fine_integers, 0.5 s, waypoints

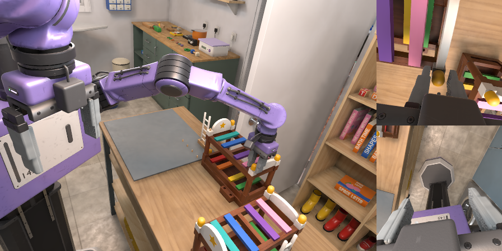R 348 -90 544, 0 0 -100, 0 -100 0, 94. L 573 450 219, 0 0 -100, 87 -49 1, 30. Base. Camera 644 -273 793, -37 76 -54, 87 49 10
34805,-8979,54405,31416,-20,8,9400,57345,45025,21907,27036,15904,34,2995,0,0,0

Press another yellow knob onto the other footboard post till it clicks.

34777,-8980,54414,31418,-19,10,9400,57227,45022,24123,27032,15911,49,2995,-7,0,1
